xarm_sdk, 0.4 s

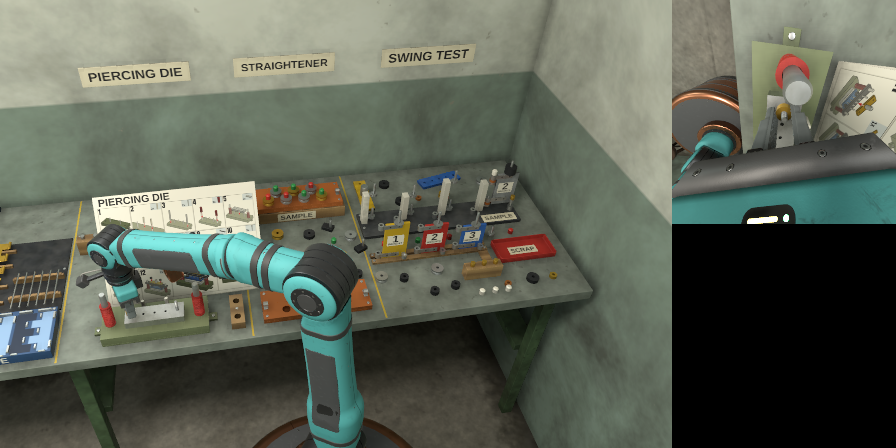R 376 486 73, 0 0 -100, 92 39 0, 20. Base. Camera -709 157 1300, 73 -13 -67, -15 -99 3
arm.set_servo_cartesian([376.2, 486.1, 72.6, 179.9, 0.0, 113.0])
arm.set_gripper_position(152)
base.move(0.0, 0.0, 0.0)

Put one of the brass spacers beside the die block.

arm.set_servo_cartesian([376.2, 486.5, 62.2, 180.0, 0.1, 113.0])
arm.set_gripper_position(0)
base.move(0.1, -0.1, 0.0)
